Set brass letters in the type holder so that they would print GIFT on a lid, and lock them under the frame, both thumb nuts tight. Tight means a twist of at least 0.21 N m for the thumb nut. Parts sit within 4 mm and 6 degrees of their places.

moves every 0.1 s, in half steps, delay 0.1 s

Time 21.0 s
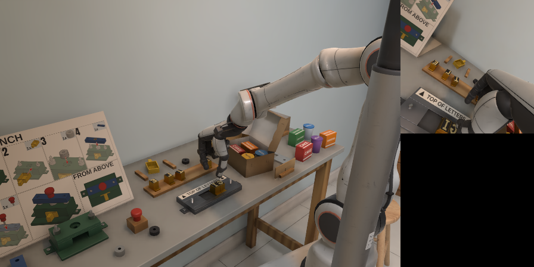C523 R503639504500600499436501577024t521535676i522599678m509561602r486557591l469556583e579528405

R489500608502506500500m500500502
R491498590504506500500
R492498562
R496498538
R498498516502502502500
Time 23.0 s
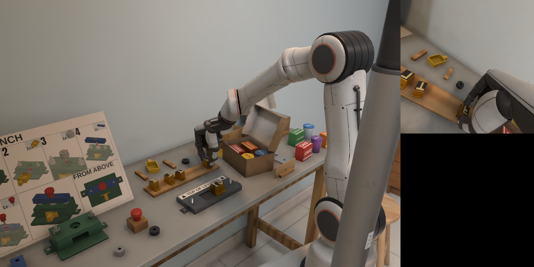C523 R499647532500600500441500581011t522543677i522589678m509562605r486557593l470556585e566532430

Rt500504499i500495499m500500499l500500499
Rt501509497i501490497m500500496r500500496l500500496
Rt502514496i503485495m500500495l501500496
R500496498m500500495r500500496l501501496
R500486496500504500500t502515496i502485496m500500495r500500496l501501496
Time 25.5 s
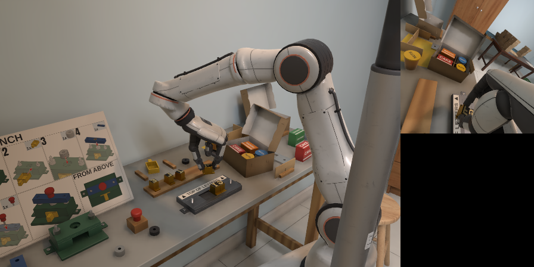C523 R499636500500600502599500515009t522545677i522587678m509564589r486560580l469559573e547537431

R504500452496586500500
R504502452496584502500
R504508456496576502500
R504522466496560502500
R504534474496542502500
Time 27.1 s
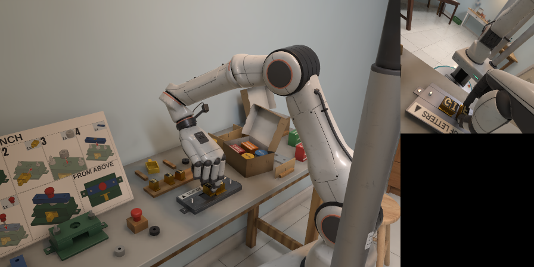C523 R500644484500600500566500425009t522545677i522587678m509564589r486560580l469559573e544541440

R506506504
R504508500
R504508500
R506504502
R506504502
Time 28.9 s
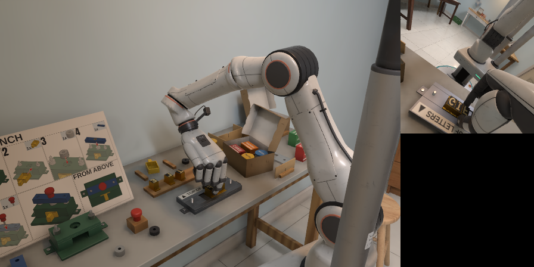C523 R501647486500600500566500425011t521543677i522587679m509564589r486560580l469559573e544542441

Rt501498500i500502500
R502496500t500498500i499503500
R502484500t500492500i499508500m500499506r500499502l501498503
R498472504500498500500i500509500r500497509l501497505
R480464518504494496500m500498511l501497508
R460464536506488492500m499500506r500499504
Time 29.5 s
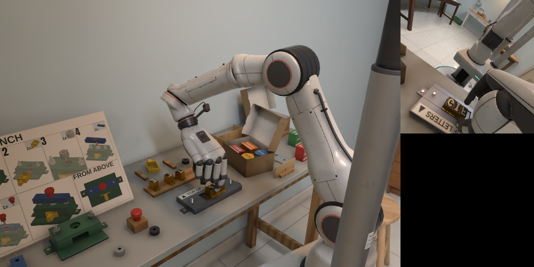C523 R500643487500600501567500426023t521535677i521597679m509563595r486558586l469557577e544541441

R436478556510482490500m499501505r500500503l500500504
R418494570514476488500m500500503r500500503l500500503
R412502575516474488500i499499499m500500503
R420502568516478490500m500500503r500500503l501500502
R444502550514484494500m500500503r500500503
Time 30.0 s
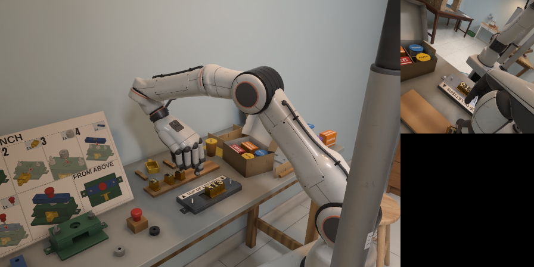C523 R482639504510599511580499440025t521534677i521599678m509562602r486557591l469556583e528555449

R466500530510488496500l501500501
R484498514m500500502
R496498506i500499500
hold
hold
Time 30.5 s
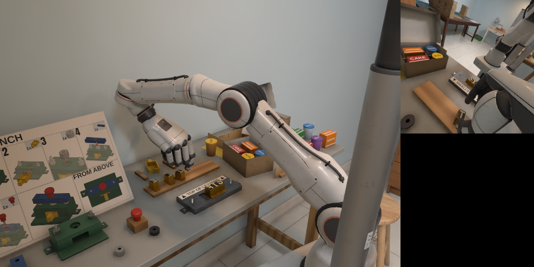C523 R475640510512598517584499445025t521534677i521599678m509562605r486557594l470556584e519565452

hold
hold
R500506500t500506500i500495500
R500516500
R500524498t500505500i500495500
R502526500t500505500i500495500
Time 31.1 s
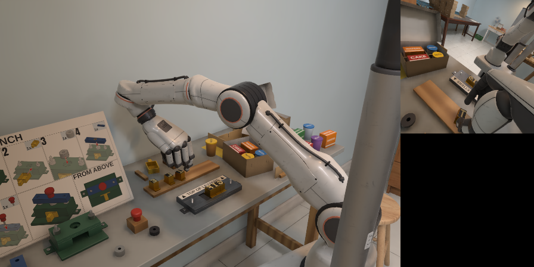C523 R475642510511598517584500445018t521539677i522595678m509562605r486557594l470556584e519566452

R502522500502502502500t500505500i500495500
R502516500i500495500
R502506498t500505500i500495500
Rt500505500i500499500
Rt500503499i500496499
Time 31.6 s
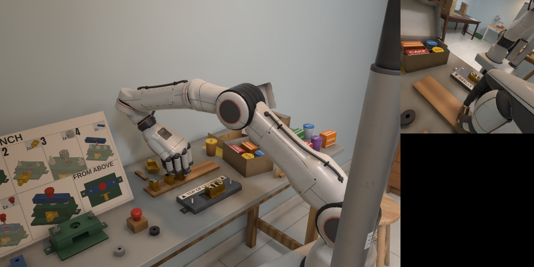C523 R475647510511598518583500445010t522544677i522589679m509562605r486557594l470556584e519566453

R502500500t500508497i501491497m500500497r500500497l500500498
Rt501513495i502485495m500499495r500500496l501500496
Rt501514495i502485495r500500496
Rt501515496m500500495r500500496l501501496
R502494498500498500500i502486496m500500495r500500496l501501496
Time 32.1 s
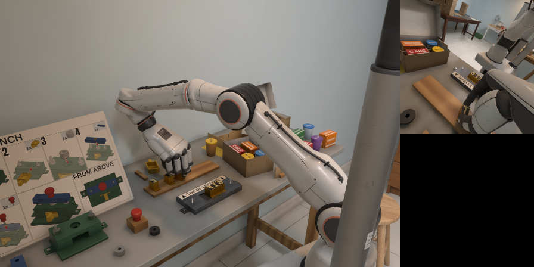C523 R474647510511598518583500445007t522546676i522587678m509561601r486557590l470556581e519567453

R504482496500494500500r500500496
R508466494500486500500m500500496r500501496l500501497
R512438488500470500500m500500496r500501496l500501497
R518418480500452500500
R522416474500434500500m500500496r499501497l500501497
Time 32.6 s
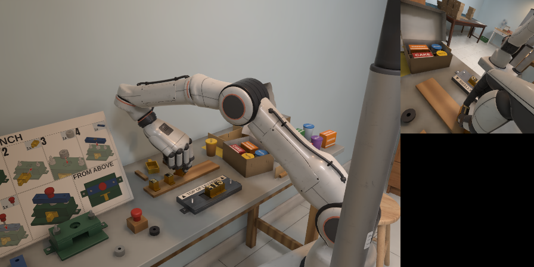C523 R475641509509598518590500456007t521546676i522588678m509562595r486558584l470557576e521561449

R526432470500422498500
R528460470502418498500m500501497r499502498
R528480470502416498500m500502498r500502498l500501499
R528492468502414498500
R528496468502412498500
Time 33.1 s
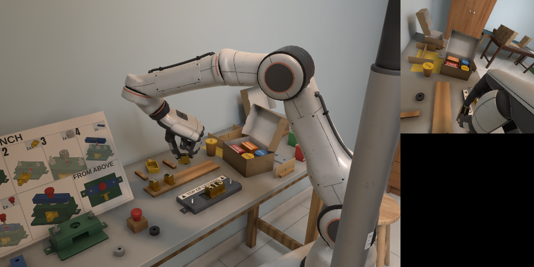C523 R481627502494598520597501525008t521546676i522588678m510563590r486560580l469559573e542538428

R528496470500414500500
R528496470500414500500
R528496470502414500500
R528498472502416500500
R526498474500418500500
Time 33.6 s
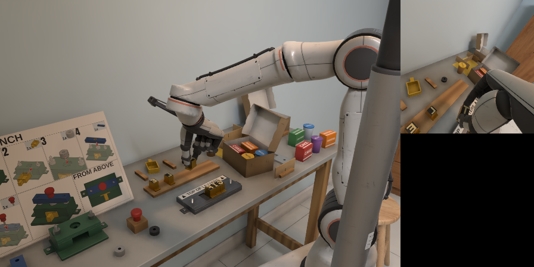C523 R487626494481598510547500588008t521546676i522588678m510564589r486560580l469559572e573528411

R524498476500422500500
R520500480500434500500
R516506484500446502500
R514512486500456502500
R512518490500462502500
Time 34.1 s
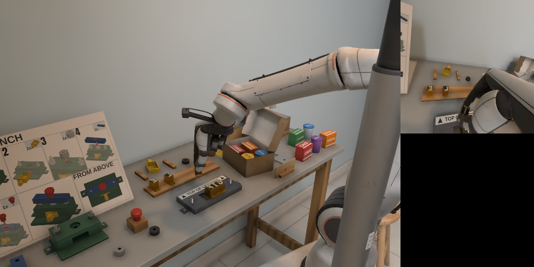C523 R492628487480598496481501598008t521546676i522588678m510564589r486560580l469559572e592530397

R510522492500466502500
R508526492500468502500
R508530492500472502500
R508534494500474502500
R508534494500474502500
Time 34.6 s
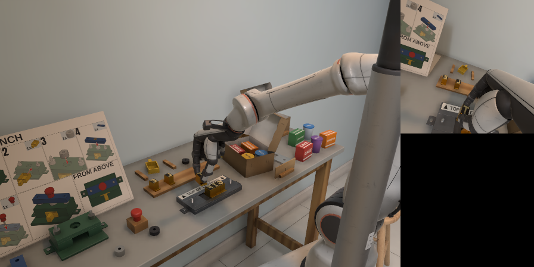C523 R494635483482598490451500587008t521546676i522588678m510564589r486560580l469559572e591531394

R508536494500476500500
R506530494500480500500
R504522496500486502500
R504512498500492502500
hold
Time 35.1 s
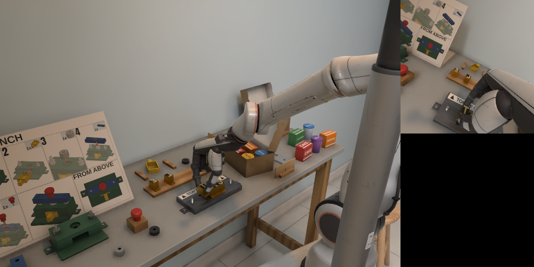C523 R496643481484598487434500575008t521546676i522588678m510564589r486560580l469559572e586529398

hold
hold
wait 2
R500498502
hold
hold
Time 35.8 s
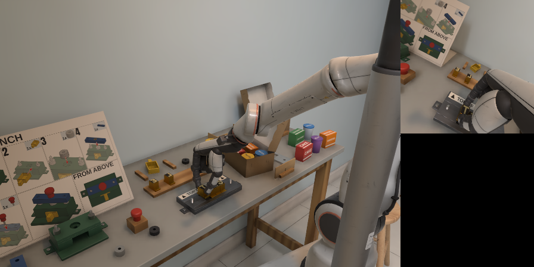C523 R496644482484598486433499575008t521546676i522588678m510564589r486560580l469559572e585529398

hold
R504498502498500500500
R508500504496502502500
R510502504
R508504502498500502500
R504506500
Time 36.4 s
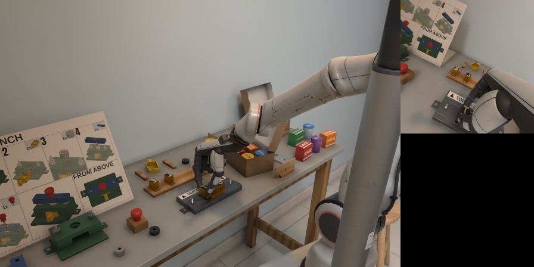C523 R497644482483597485434500575008t521546676i522588678m510564589r486560580l469559572e585529398

R502510500
R500510500
R500508500
R502510500
R502508500
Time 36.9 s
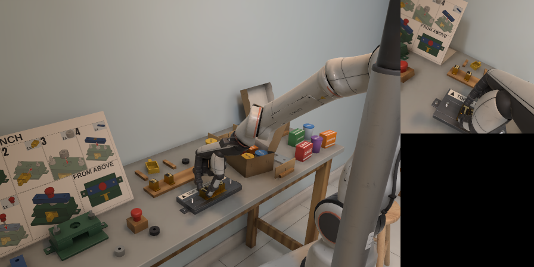C523 R497647482482597484434500575008t521546676i522588678m510564589r486560580l469559572e583529400

hold
R502498500
hold
hold
hold
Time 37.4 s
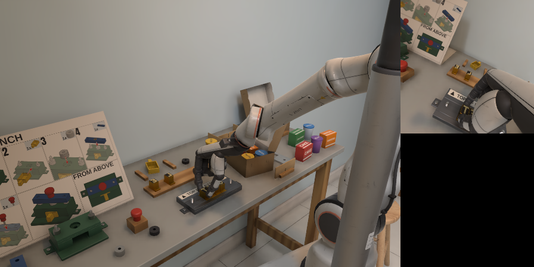C523 R497647482482597484434500575008t521546676i522588678m510564589r486560580l469559572e583529400

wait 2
Rt501508498i501492498
Rt500501500i500499500
R500498500t500499500i500501500
Rt500499500i500501500
Rt500498500i500502500
R502498500t500498500i500502500
R502492500t500491500i500508500m500500503r500498503l500499502
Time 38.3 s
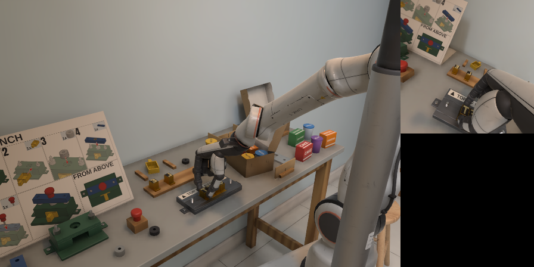C523 R497647482482597484434500575012t521544677i522590678m510564589r486560580l469559572e583529400

R502484500m499500506r500498509l501497507
R502472500m500499506r500498508l500498505
R500464500m500498511l501497505
R500470500m500499509r500500503l501498504
R500480500500500500500m499500507r500500503l501498504
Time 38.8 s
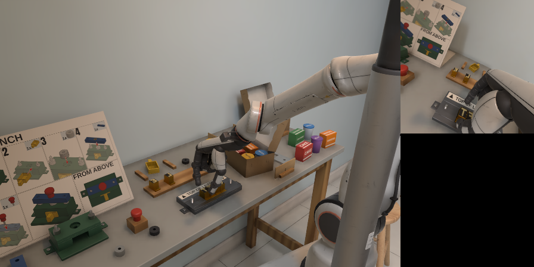C523 R497642482482597485434500575024t521535677i522598678m509562597r486558588l469556578e586530397

Rm499500503r500500503
R502496500m500500502r500500503l500500502
Rr500500503
Rl500501502
hold
Rt500495501i499507501
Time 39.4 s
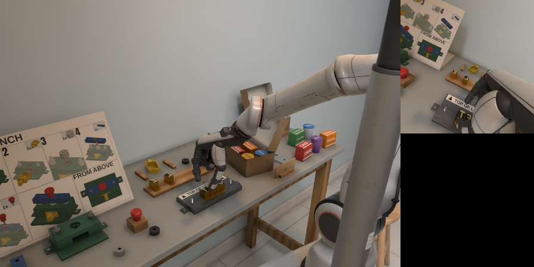C523 R497639482482597485434500575024t521535677i522599678m509562605r486557594l469555584e587530395

Rt500480503i499520502
Rt500467502i499537501
Rt500458498i500536498
Rt500469496i501526496
Ri501513496
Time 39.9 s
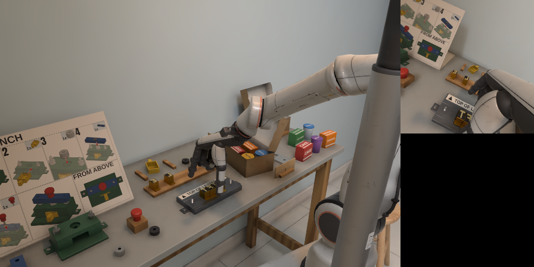C523 R497639482482597485434500575085t521494678i521639679m509562605r486557594l469555584e586530395

hold
hold
hold
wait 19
R512486510502502500500t500507501i500498500
R524472520t500512501i500493500
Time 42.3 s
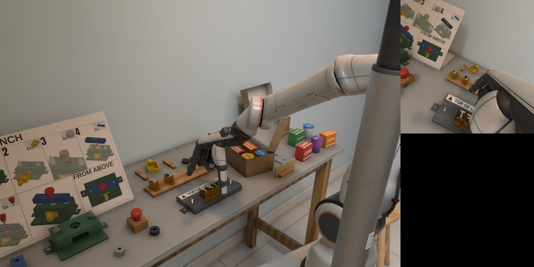C523 R497639482482597485434500575096t521485675i522644678m509562605r486557594l469555584e586530395

R536458530502504498500t500515501i500491500
R544450538504504498500t500513500i500492499
R554442546504504498500t500512500i500491499
R562438554504506498500t500505500i500489500
R570434562504508496500t500505500i500495500
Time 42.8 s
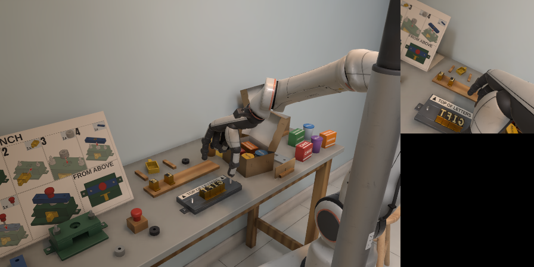C523 R509626492482598489437497578067t521506677i522628678m509562605r486557594l469555585e587531389

R574432566504508498500t500501500
R578432570504508498500t500506500i500496500m500500499r500500499l501500499
R582434571502508498500t500501500i500498500m500500501r499500500l501500500
R584438575502506500500t500504500i500496500m499500500
R586440581502508502500t499500500i500501500m500500501
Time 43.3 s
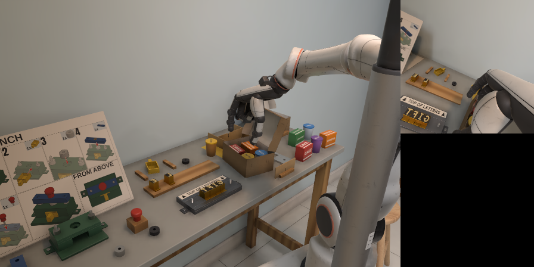C523 R529608511481598493443495582060t521511677i522622678m509562605r486557594l470555584e581531389

R589446583500508502500t499500500
R587454583500508502500t500499500
R585464585500508504500
R585472587498508504500
R579486586496506504500
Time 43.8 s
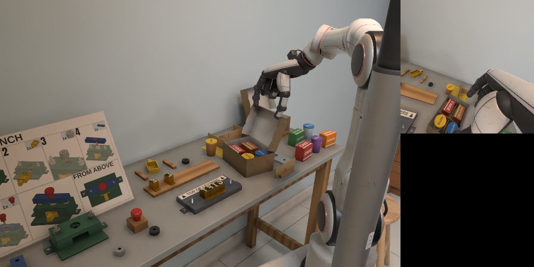C523 R553595534477597495449493586060t521511677i522622678m509562606r485557594l470555584e577528406

R570502582494506506500
R562518580494506506500
R552530576494504506500
R540546570492504506500
R526558562490502506500
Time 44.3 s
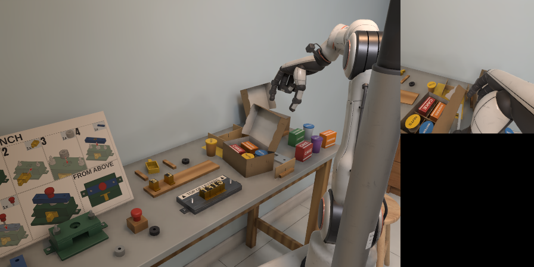C523 R569598555471595489453496588060t521511677i522622678m509562606r485557594l470555584e583532433

R512572552490500504500
R498582544490500504500
R482588534490500504500
R472594526490500504500
R462592518492500502500
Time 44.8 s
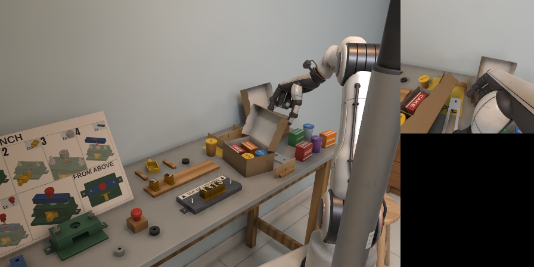C523 R570620567467592478452504588060t521511677i522622678m509562606r485557594l470555584e588541454

R456586512492502500500
R452576504492502498500
R452568498494504496500
R456550496496504496500
R460536494498504494500
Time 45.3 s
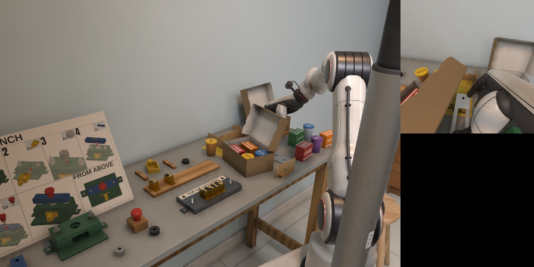C523 R559641569467590470454512588060t521511677i522622678m509562606r485557594l470555584e586548464

R478518496
hold
hold
hold
hold
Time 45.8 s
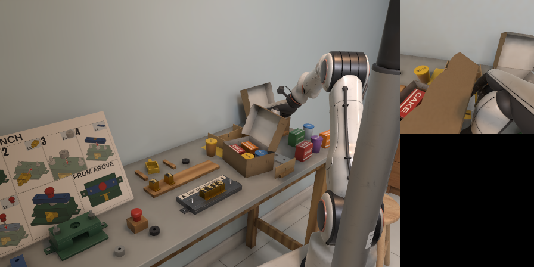C523 R555645569469590470455514588060t521511677i522622678m509562606r485557594l470555584e584548464

hold
R498498496
hold
hold
R500496498
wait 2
R500500498
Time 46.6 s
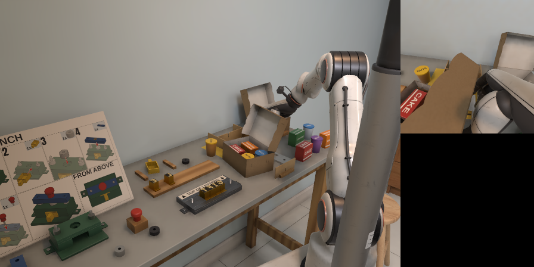C523 R554645569469590470455514588060t521511677i522622678m509562606r485557594l470555584e583548464

R498506498
R498510498
R498510498
R498508498
R498508498
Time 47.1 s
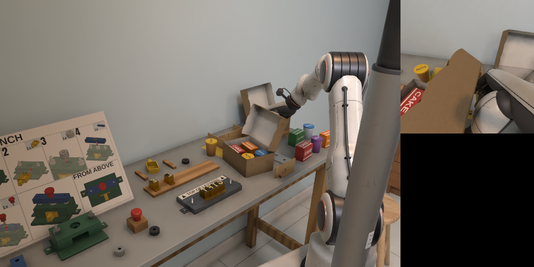C523 R554647569469590470455514588060t521511677i522622678m509562606r485557594l470555584e583548465

R500510498
R500510498
R500510498
R500510498
R500508498
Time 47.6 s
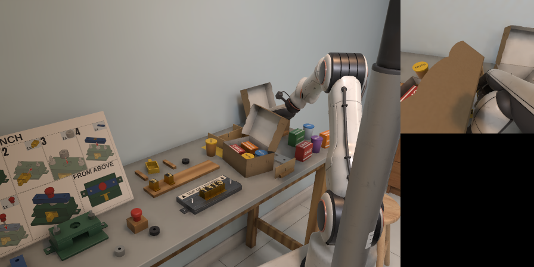C523 R554650569469590470455514588060t521511677i522622678m509562606r485557594l470555584e583549466

R500498498i499500500
hold
Ri499501500
hold
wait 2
R504500496498500500500
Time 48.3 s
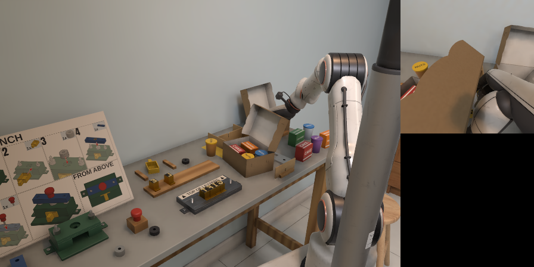C523 R554650569468590470455513588060t521511677i521622678m509562606r485557594l470555584e583549466

R508500496
R512502496500498498500
R514502498502496494500
R520502500508494488500
R524502504512492484500i499498500
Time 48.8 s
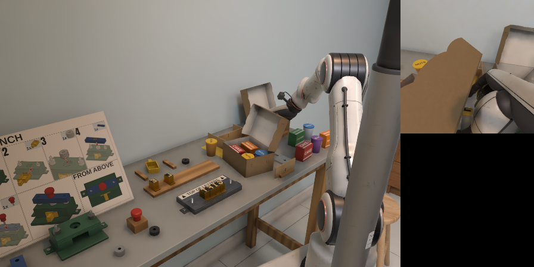C523 R556650569471591471453513588061t521511677i522623678m509562606r485557594l470555584e584549466

R530502504516486480500
R534502506518482476500i498498499
R538502508520480474500
R538502510520476476500
R540502512518474476500i498499500
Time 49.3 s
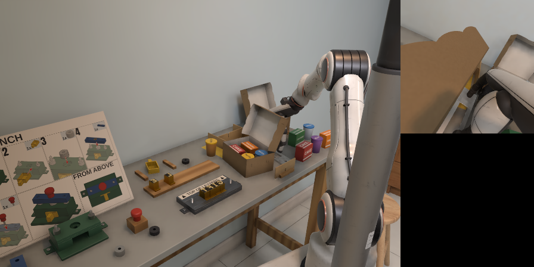C523 R566650572492598484442508581060t521511677i522622677m509562606r485557594l470555584e583547463

R540502512518472474500
R536500510516472476500
R530502510512474480500
R522502508508482484500i500499501
R516502504504488488500
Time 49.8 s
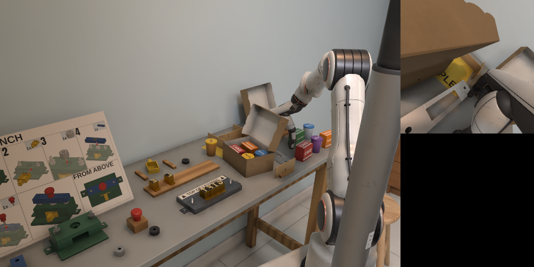C523 R575650576512599500425509566060t521511677i520623677m509562606r485557594l470555584e584546462

Ri501498501
Ri501500500
hold
hold
R502492498500494500500
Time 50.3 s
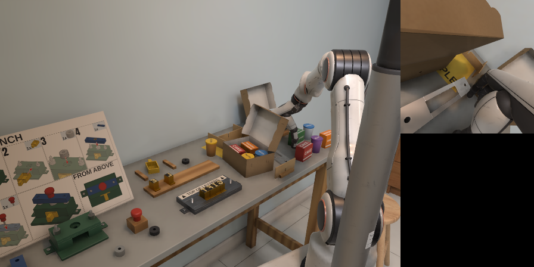C523 R577651577516599502423512563060t521511677i521622678m509562606r485557594l470555584e584547462

R502486498498488500500
R502482496496482498500
R502482492494474498500
R500486486494468498500
R500490480492466498500
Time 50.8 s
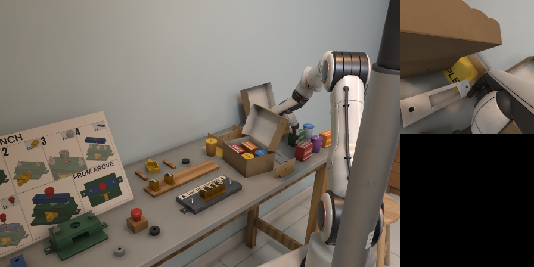C523 R578647576517598502414514549060t521511677i521622678m509562606r485557594l470555584e585548464

R496494478490466498500
R496498480490466498500
R494502484490466500500
R496506488490468500500
R496510496492472498500
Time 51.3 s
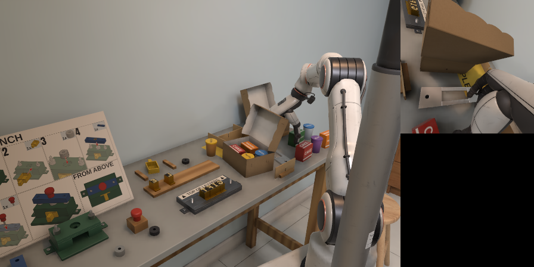C523 R576647571518598500403518517060t521511677i521622678m509562606r485557594l470555584e585553470

R498512502494478498500
R498514502496488500500
R500512498
R502508498
R506502500
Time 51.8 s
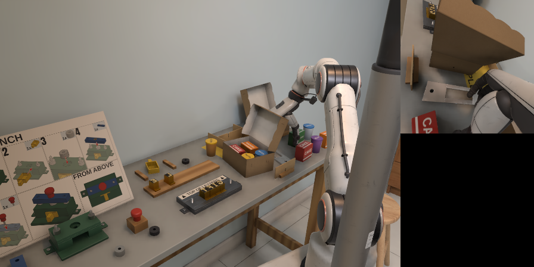C523 R576650571519598499402519503060t521511677i521622678m509562606r485557594l470555584e585559475

R510500502
R514500502
R516500504
R516500504
R516500504
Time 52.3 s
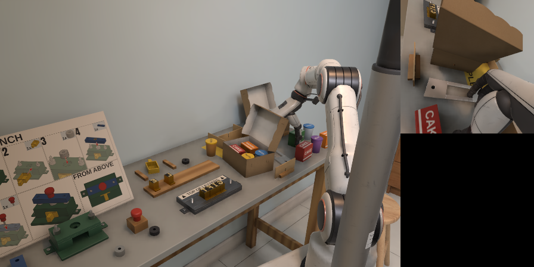C523 R579651573518598499402518503060t521511677i521623678m509562606r485557594l470555584e586560476

R516500504
R514500504i501498500
R512500502
R506498500
R502496498i500497500
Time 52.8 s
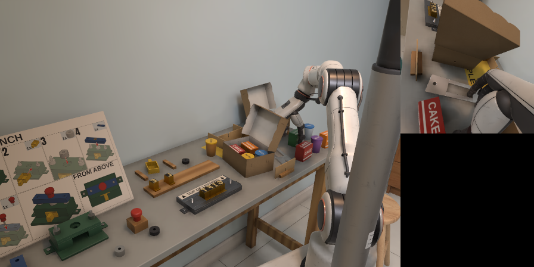C523 R582651574518598499402518503060t521511677i522623678m509562606r485557594l470555584e588562478

R498490498
R496484498
R496480496i499500500
R498480496i499501500
hold
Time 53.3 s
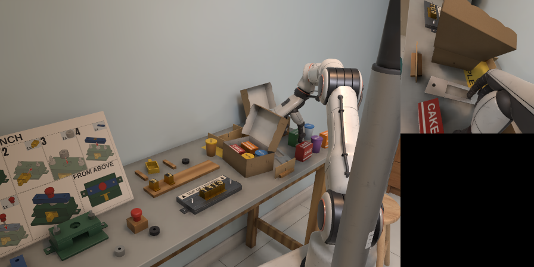C523 R582648574519598500402519503059t521511677i521621678m509562606r485557594l470555584e588561477

Ri500501500
hold
R500498498
R498496498t500503500i500497500
R494494496498498502500t500508500i500491500
R490492492498496502500t500511497i500488493
